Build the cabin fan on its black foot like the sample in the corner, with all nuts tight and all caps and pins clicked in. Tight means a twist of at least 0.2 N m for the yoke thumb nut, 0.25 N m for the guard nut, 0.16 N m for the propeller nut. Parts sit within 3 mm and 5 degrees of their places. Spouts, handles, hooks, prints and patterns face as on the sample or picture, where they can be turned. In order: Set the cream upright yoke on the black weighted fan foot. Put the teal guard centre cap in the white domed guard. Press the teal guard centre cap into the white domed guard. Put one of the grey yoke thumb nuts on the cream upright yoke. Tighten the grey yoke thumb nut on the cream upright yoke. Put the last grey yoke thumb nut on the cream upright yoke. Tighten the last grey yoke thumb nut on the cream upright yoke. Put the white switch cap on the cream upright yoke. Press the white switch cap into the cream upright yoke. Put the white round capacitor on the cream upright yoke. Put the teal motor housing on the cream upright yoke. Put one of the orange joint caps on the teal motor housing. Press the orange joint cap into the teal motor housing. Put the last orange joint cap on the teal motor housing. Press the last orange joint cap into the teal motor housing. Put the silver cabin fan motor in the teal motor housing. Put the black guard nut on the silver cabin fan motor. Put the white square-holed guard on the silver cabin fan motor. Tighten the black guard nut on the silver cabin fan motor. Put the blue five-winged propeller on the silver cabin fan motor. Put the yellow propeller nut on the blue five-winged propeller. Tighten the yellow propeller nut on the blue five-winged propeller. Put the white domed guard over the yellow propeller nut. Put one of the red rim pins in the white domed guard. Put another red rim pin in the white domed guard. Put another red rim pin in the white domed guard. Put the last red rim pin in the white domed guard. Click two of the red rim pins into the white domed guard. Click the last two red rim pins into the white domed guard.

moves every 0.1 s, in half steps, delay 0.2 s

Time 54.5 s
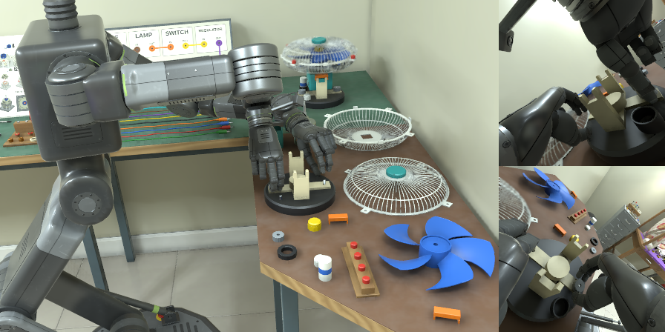C528 R505660528500600500533500406028t515525625i524568626m507568626r490540566l479539560e498575485 L535659538527578444466562571029t515475624i524431625m506431626r490460566l479461560e445633612

R499498497500420500500e499466475
R500498500500460500500
hold
hold
hold
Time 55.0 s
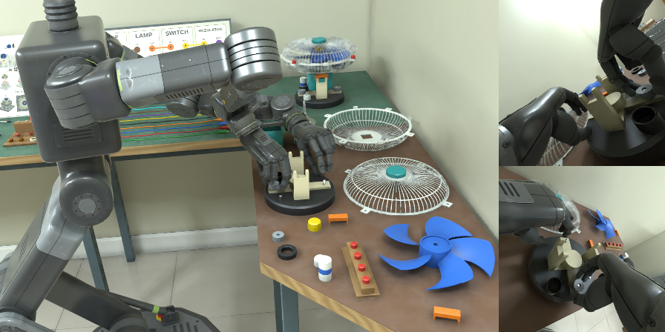C528 R505660528500600500579500438028t515525625i524568626m507568626r490540566l479539560e498569481 L535659538527578444466562571029t515475624i524431625m506431626r490460566l479461560e445633612

Rt500503500i500496500m500496500
Rt500506500i500494500m500494500
Ri500494500m500493499
Rt500500499i500494500m500493500
Rt500504499i500497499m500497499
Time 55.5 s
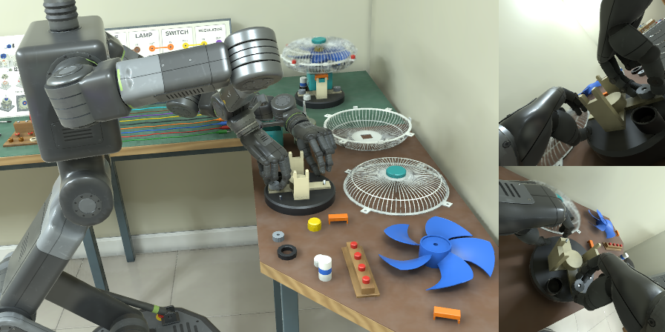C528 R505660528500600500578500438020t515528625i524563626m507563626r490540566l479539560e498569481 L535659538527578444466562571029t515475624i524431625m506431626r490460566l479461560e445633612

Rt501512497i499495498m499495497r500500498l500501498
Rt502520494i498492497m499492495r500500497l501500497 Lt497516500
Rt502522493i498491497m499490496r500500497l501501497
Ri498490497m500490496r500500497l501501497
Rr500500497
R498498499500506500500r500500497l500500498
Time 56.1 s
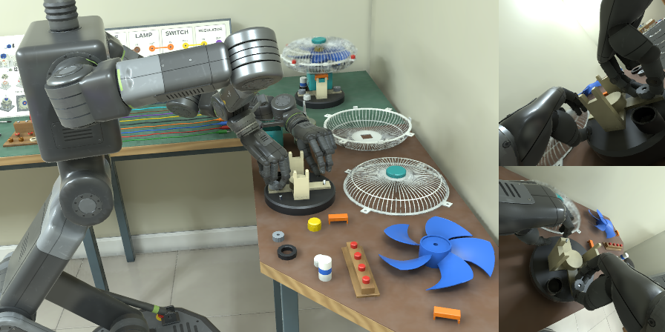C528 R505660528500600500578500438017t515530624i523562625m506562625r490540563l479540557e498569481 L535659538527578444466562571029t515475623i524431625m506431626r490460566l479461560e445633612

R500498500500542500500r500500497l500500498 Lt497515502
R500498500500580500500
R500498500500600500500r500501497l500501498 L498514504t497514502
R500498500500604500500
R498498499500606500500
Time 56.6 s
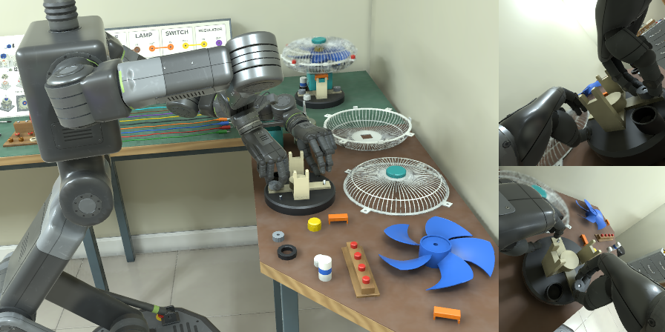C528 R505660528500600500550500413017t515530624i523561626m506562625r490540559l479540553e498574485 L535659538527578444466562571029t515475624i524431625m506431626r490460566l479461560e445633612

R498498499500604500500r499501499l500501499
R500498500500602500500 Lt496515501
R500498500500602500500e500522482
R500498500500604500500r500502499l500500499
R500498500502602501500
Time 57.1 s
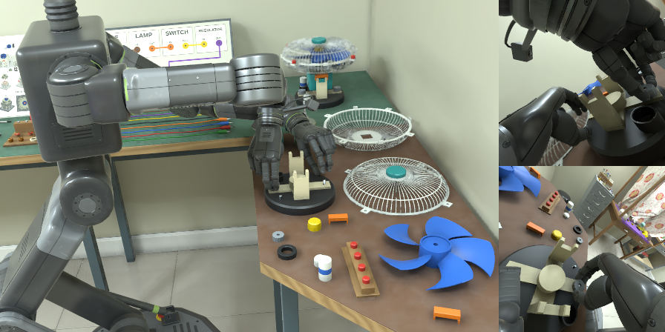C528 R505660528500600499458499409017t515530624i523562626m507562626r490542556l478542551e498582484 L535659538527578444466562571029t515475624i524431625m506431626r490460566l479461560e445633612

R498498499502602501500
R498498499500604500500
R500498500500604500500e498504430
R500498500500604500500
R500498500500604500500
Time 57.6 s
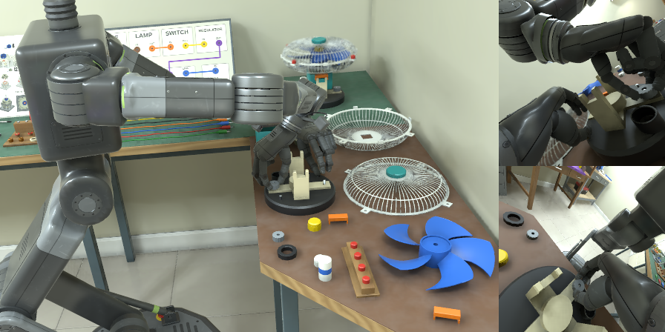C528 R505660528499600500402499481017t515530624i523562626m507562626r490543556l478542551e498586471 L535659538527578444466562571029t515475624i524431625m506431626r490460566l479461560e445633612

R500498500500604500500
R501498498501604498500
R500498500501598498500
R500498500500562500500
R500498500500524500500
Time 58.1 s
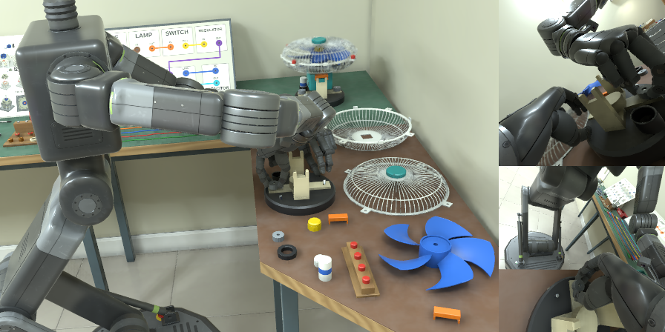C528 R505660528500600500426500568017t515530624i523562626m507562626r490543556l478542551e492585448 L535659538527578444466562571029t515475624i524431625m506431626r490460566l479461560e445633612

Lt497515501
R500498500500500500500
hold
Rt501510497i499495498m500495498
Rt500499500i500499500m500499500
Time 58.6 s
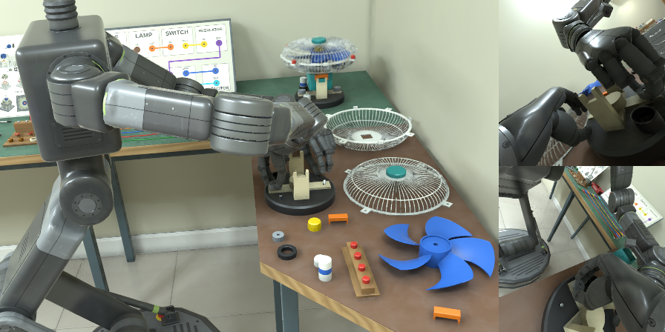C528 R505660528499600500441499580017t515530624i523562626m507562626r490543556l478542551e491585446 L535659538527578444466562571029t515475624i524431625m506431626r490460566l479461560e445633612

R500498500500476500500i500501500m500501500
R500498500500436500500t500499500i500501500m500501500
R500500500500408500500t500498500i500502500m500502500
R499500502500398500500t500497500i500502500m500502500e523502591
R497500501498396499500t500496500i500505499m500505499r500498504l500499503
R499498502498394499500t500498500i500504499m500504499
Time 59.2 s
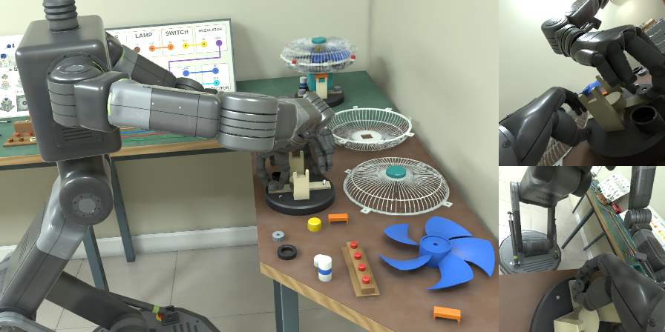C528 R505660528499600501410499544023t515527624i524565626m507565626r490543556l478542551e496587459 L535659538527578444466562571029t515475624i524431625m506431626r490460566l479461560e445633612

R500498500500396500500i500502499m500502499r500498507l501498506
R500498500500396500500r500500504l501499503
R498498499501396498500r500500504l500501503
R497498501499396497500l500500502
R500498500498396499500r500500502e498476546 Lt497516502
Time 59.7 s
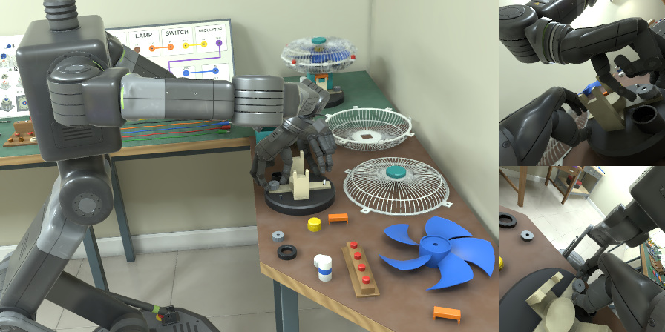C528 R505660528499600500412500453029t515525624i524568625m507569625r490541563l478540556e498585479 L535659538527578444466562571029t515475624i524431625m506431626r490460566l479461560e445633612

R500500500500396500500
R500500500500396500500r500499501l501500501
R498500499500398500500r500499501
R498498499500398500500
R498498499500398500500l500499501
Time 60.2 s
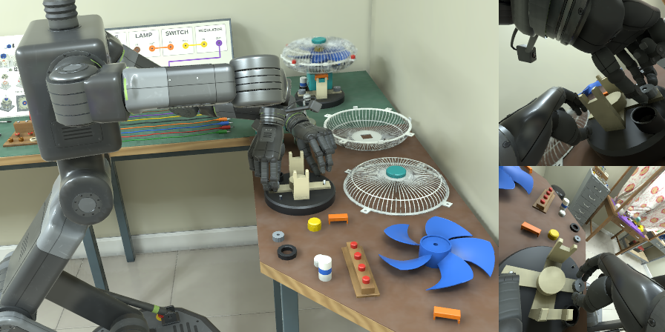C528 R505660528500600500487500401029t515525624i524568625m507569625r490540565l479540559e498579486 L535659538527578444466562571029t515475624i524431625m506431626r490460566l479461560e445633612

R498498499500398500500e500460482
R500498500500396500500
R500498500500418500500 Lt496517501
R498500499500458500500
hold
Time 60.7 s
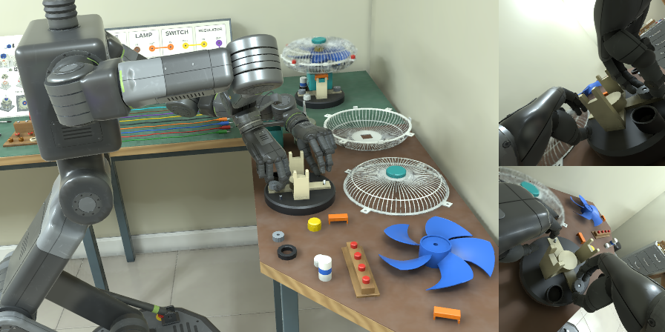C528 R505660528500600500572500431029t515525624i524568625m507569625r490540566l479539560e498570481 L535659538527578444466562571029t515475625i524431625m506431626r490460566l479461560e445632612

hold
hold
hold
R500498500t500502500i500499500m500498500 Lt497517500
Rt500505500i500497500m500496500
Rm500496500 Lt497517500
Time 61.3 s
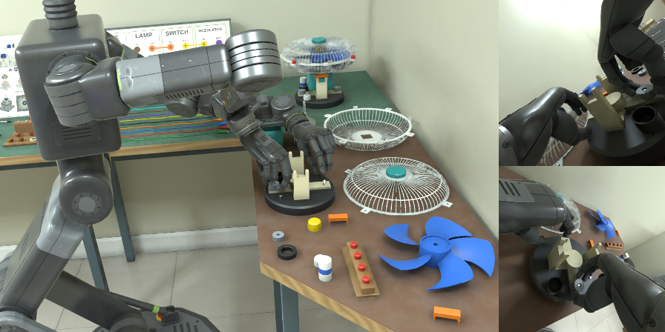C528 R505660528500600500579500438028t515525624i524568625m507568625r490540566l479539560e498569480 L535659538527578444466562571029t515475624i524431625m506431626r490460566l479461560e445632612

R500498500t500504500i500497500m500496500
Rt500499500i500497500m500496500
Ri500497501m500495500
Ri500497501m500501500
Ri500496500 Lt497516502
Rt500501500i500498500m500499500
Rt501508499i499496499m500495499r500500499l500500499
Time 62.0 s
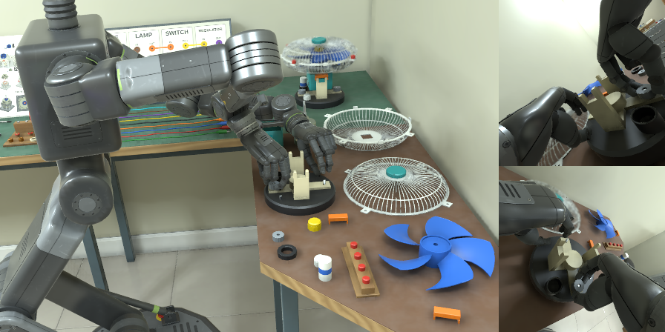C528 R505660528500600500578500438021t515527624i524562626m507564625r490540566l479539560e498569480 L535659538527578444466562571029t515475624i524431625m506431626r490460566l479461560e445632612

Rt501513497i499494498m499493498r500500497l501500497
Rt501510498
Rt501511497i499493498m500494498r500500497l501501497
Rt501513496i499492497m500493497r500500497l501501497
R500498500500508500500r500500497 Lt497516502
R500498500500542500500t501514496r500500497l500500498
R500498500500580500500r500501497l500500498
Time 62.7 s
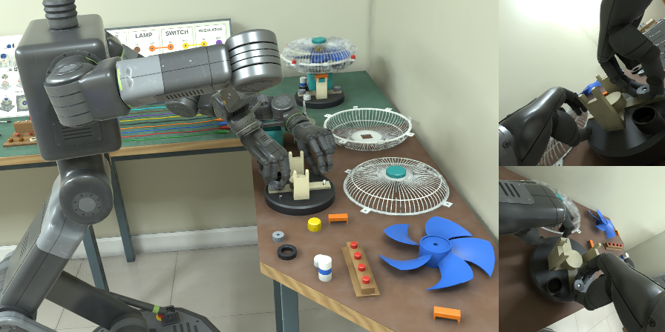C528 R505660528500600500578500438017t515529624i524561625m506562625r490540561l479540555e498570480 L535659538527578444466562571029t515475624i524431625m506431626r490460566l479461560e445632612

R500498500500600500500l500500498
R500498500500604500500t503516496m500492497r500501498l500501498
R500498500500604500500t503518494i498491497m500491496e499530515
R500498500500604500500t503519494r499501499 L497514501t496517501
R500498500500602500500l500501499
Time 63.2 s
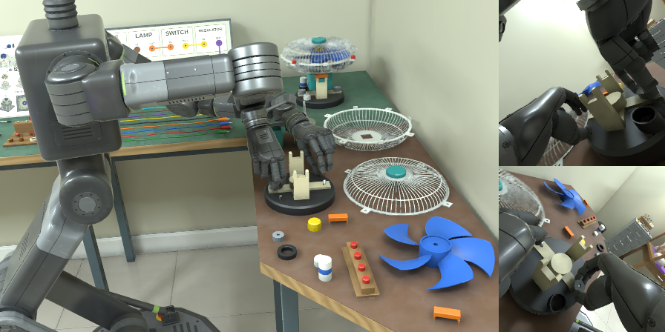C528 R505660528500600500513500401017t514530624i524561625m507562625r490541557l479540552e498578486 L535659538527578444466562571029t515475625i524431625m506431626r490460566l479461560e445632612

R500498500500602500500t504518494m499490496r500501499
R498498499500604500500r500501499 Lt497517500
R498498499500602500500
R501498498500602500500
R501498498500604500500
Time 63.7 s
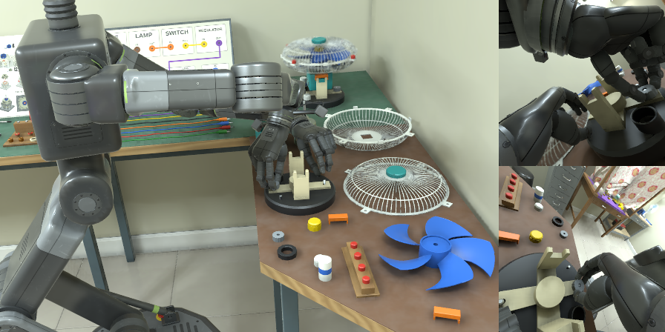C528 R505660528500600500428500431016t514530624i524561625m506562625r490542556l478542551e498585480 L535659538527578444466562571029t515475624i524431625m506431626r490460566l479461560e445632612

R501498498500604500500e497504428
R498498499501604498500
R498498499501604498500 L498512504
R501498498500604500500
R501498498500604500500
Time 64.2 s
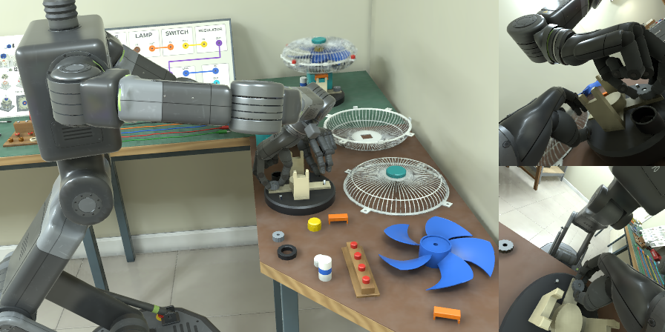C528 R505660528500600500402500518016t514530624i524561625m506562625r490542556l478542551e496587462 L535659538527578444466562571029t515475624i524431625m506431626r490460566l479461560e445633612

R498498499501598498500 Lt497516502
R498498499501562498500
hold
R500498500501502498500
hold
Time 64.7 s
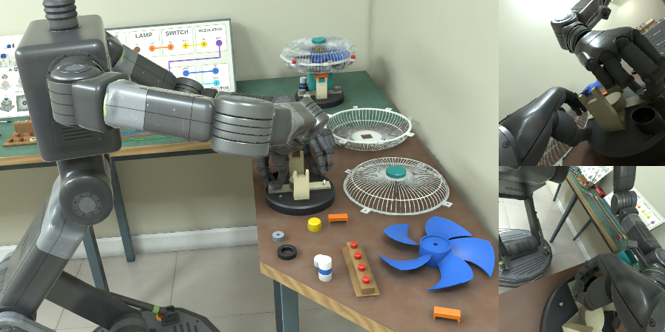C528 R505660528499600500440499580016t514530624i524561625m506562625r490542556l478542551e491586446 L535659538527578444466562571029t515475624i524431625m506431626r490460566l479461560e445633612

hold
Rt502509498i499495499m500495498
Rt499500500i500499500m500499500 Lt498516501
Rt500499500i500501500m500501500
Rt500499500i500501500m500501500
Rt500498500i500502500m500502500
Rt500497500i500502500m500502500
Ri500503499m500503499
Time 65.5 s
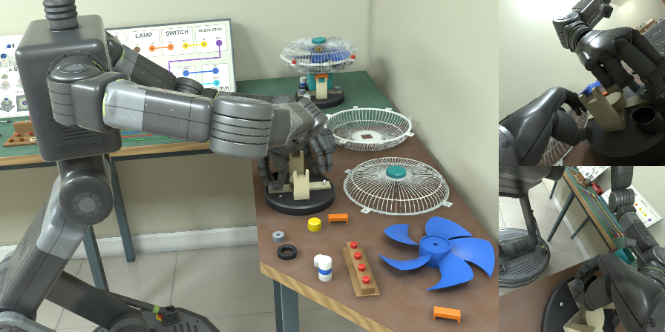C528 R505660528500600501440499580021t514528624i525564626m507565626r490542556l478542551e491586445 L535659538527578444466562571029t515475624i524431625m506431626r490460566l479461560e445633612

Rt500499499
Rt501500500i500503500m500503500r500499502l500499502
Ri499502500r500499504l500499503
R497500501500478500500m500501500l501498506
R497500501500438500500t500499500r500499506l500500504e519504553
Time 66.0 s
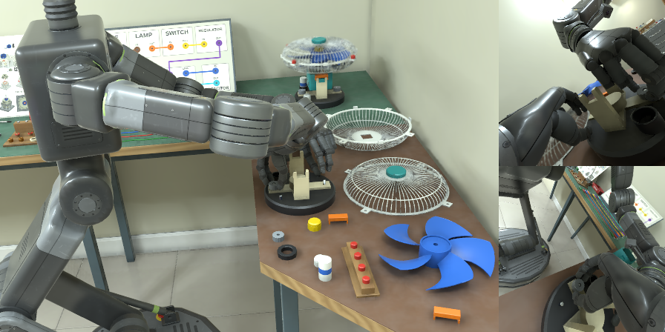C528 R505660528500600501440499580027t515526624i524568625m507569625r490541558l478541552e491586445 L535659538527578444466562571029t515475624i524431625m506431626r490460566l479461560e445633612

R498498504500408500500l500500502 Lt498516500
R500496504500398500500r500499505l500500502
R499498502498394499500r500500502
R499498502498394499500r500500502 Lt497515501
R497498501498394499500l501500501
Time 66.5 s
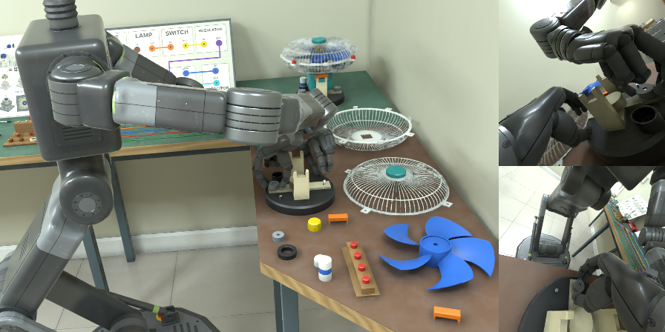C528 R505660528500600501402500517028t515525624i524568625m507569625r490540565l478540558e497587464 L535660538527578444466562571029t516475623i524431625m506431626r490460566l479461560e445632612

R498498499498396499500
R500498500498396499500l500500501 Lt497515502
R500498500500396500500l500499501e500480555
R499498502500396500500
R497498501500396500500 L497514501
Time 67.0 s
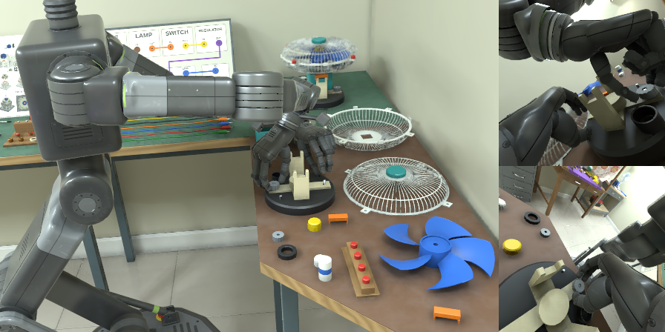C528 R505660528500600500429500430028t515525624i524568625m507569625r490540566l478539559e498584481 L535659538527578444466562571029t515475624i524431625m506431626r490460566l479461560e445633612

R498500499498396499500
R498500499500396500500
R500498500500396500500
R500498500500398500500
R498498499501398498500e500460480
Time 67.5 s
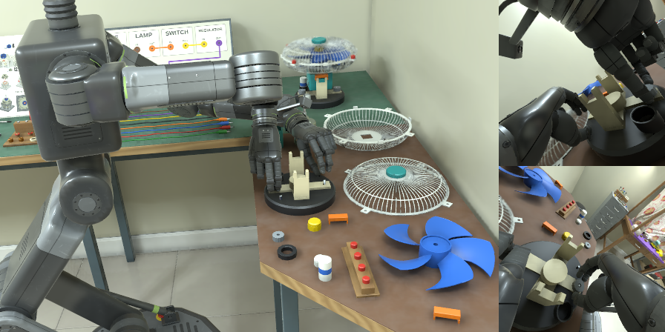C528 R505660528500600500516500401028t515525624i524568625m507569625r490540566l479539559e498578485 L535660538527578444466562571029t515475624i524431625m506431626r490460566l479461560e445633612

R499498497500398500500
R498498499500420500500
R500498500500460500500
L499514502
R500500500500500500500
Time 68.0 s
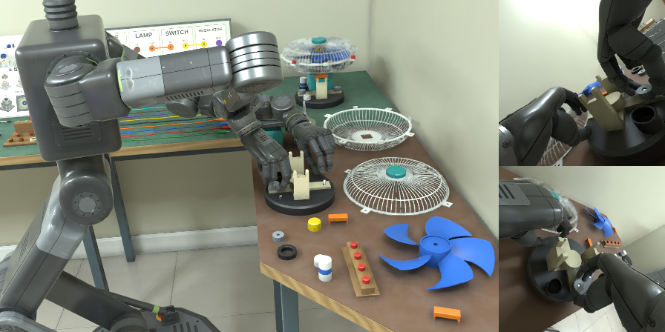C528 R505660528500600500578500438028t515525624i524568625m507569625r490540566l479539559e498570480 L535659538527578444466562571029t515475624i524431625m506431626r490460566l479461560e445633612

hold
Rt500501500i500499500m500497500
Rt500504500i500496500m500495500
Rm500495500
R500498500t500503500i500496500m500495500
Rt500498500i500496500m500495500
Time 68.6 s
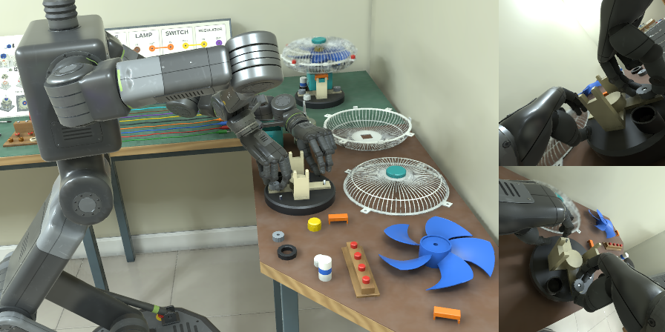C528 R505660528500600500578500438022t515528624i524565625m507564625r490540566l479539559e498570480 L535659538527578444466562571029t515475624i524431625m506431626r490460566l479461560e445633612

Ri500496500m499500500
Rt500503500i499500500m500498499
Rt501511498i499497499m500494498r500501498l500501499
Rt501515496i499495498m500492497r500500497l501500497
Ri499494498r500500497l501501497
Rt502513497i499493498m499492497r500500497 Lt498516502
Rm499491497r500500497l501500498
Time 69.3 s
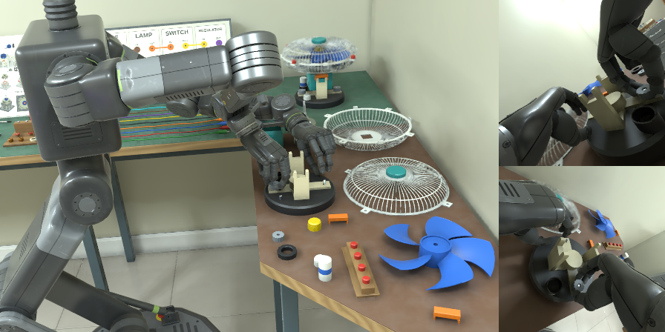C528 R505660528500600500578500438018t515529624i523563625m506562626r490540563l479540557e498570480 L535659538527578444466562571029t515475624i524431625m506431626r490460566l479461560e445633612

R500498500500506500500t502514496r500500497l500500498
R500498500500542500500i499493498r500500497l500500498
R500500500500580500500t502515496m500492496r500500497l500500498
R500500500500600500500l500501498 L499514502t498517501
R500498500500604500500t502516495i499492498m500491496r500501498l500501498e500530520
R500498500500606500500t502518494i499491497m500490496 Lt497517501
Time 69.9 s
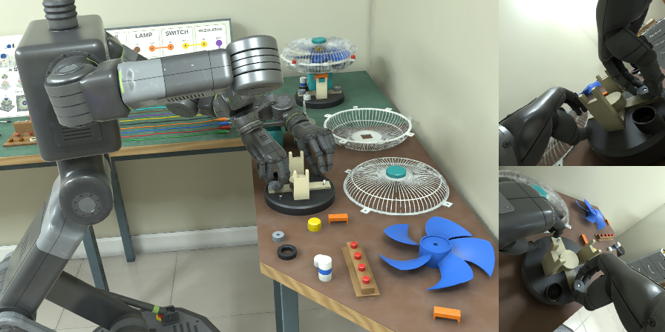C528 R505660528500600500550500413017t515529624i523562625m506561625r490540559l479540553e498575484 L535659538527578444466562571028t515475625i524431625m506431626r490460566l479461560e445633612

R500498500500604500500t502519494r499501499l500501499 L497514501
R500500500500602500500r499501499l500501499
R501498498500604500500
R501498498500604500500
R501500498500604500500r500501499
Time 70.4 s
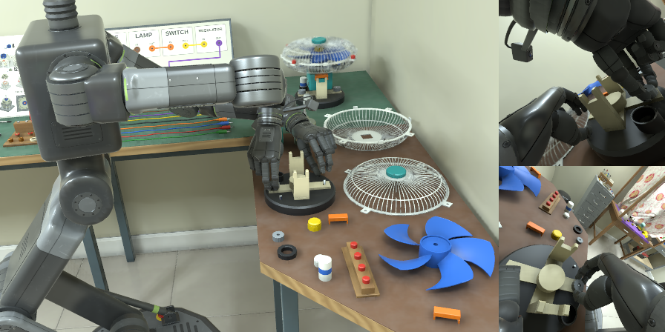C528 R505660528500600499458499409017t514530624i524562625m506561625r490541557l478542551e498583484 L535659538527578444466562571029t515475625i524431625m506431626r490460566l479461560e445633612

R501498498500604500500 Lt497518500
R501498498501604498500e500508438
R501500498501602498500
R499498497501604498500
R499498497500604500500
